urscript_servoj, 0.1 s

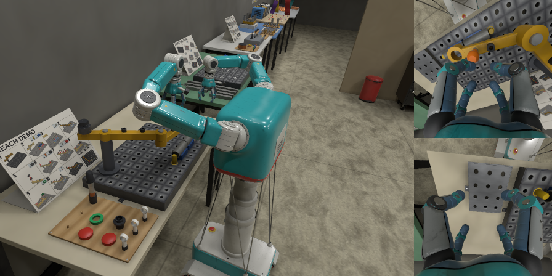R joints 84 83 -65 119 105 -92 -1, 395 -315 179, 0 1 -100, 54 84 1, 80, tips 0 -47 123, 47 0 123, 0 47 123, -47 0 123. L joints 102 46 -57 105 -68 105 -158, 380 104 281, 0 -1 -100, -44 90 -1, 37, tips 0 25 123, 25 0 123, 0 -26 123, -26 0 123. Torso joints 380. Base. Camera -276 1207 868, 34 -79 -50, -90 -43 7
servoj([1.4692, 1.4414, -1.1371, 2.0760, 1.8345, -1.6071, -0.0202]) # right
rq_move(92) # right
set_thumb([0.000, -0.047, 0.123]) # right
set_index([0.047, 0.000, 0.123]) # right
set_middle([0.000, 0.047, 0.123]) # right
set_ring([-0.047, 0.000, 0.123]) # right
servoj([1.7751, 0.8063, -0.9883, 1.8302, -1.1924, 1.8412, -2.7635]) # left
rq_move(179) # left
set_thumb([0.000, 0.025, 0.123]) # left
set_index([0.025, 0.000, 0.123]) # left
set_middle([0.000, -0.026, 0.123]) # left
set_ring([-0.026, 0.000, 0.123]) # left
set_torso([0.380])
set_base([0.000, 0.000, 0.0000])

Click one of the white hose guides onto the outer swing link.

servoj([1.4670, 1.4398, -1.1387, 2.0755, 1.8320, -1.6052, -0.0203]) # right
rq_move(93) # right
servoj([1.8034, 0.9068, -1.0408, 1.7644, -1.1699, 1.8457, -2.7699]) # left
set_index([0.026, 0.000, 0.123]) # left
set_torso([0.381])
set_base([0.000, 0.000, 0.0001])
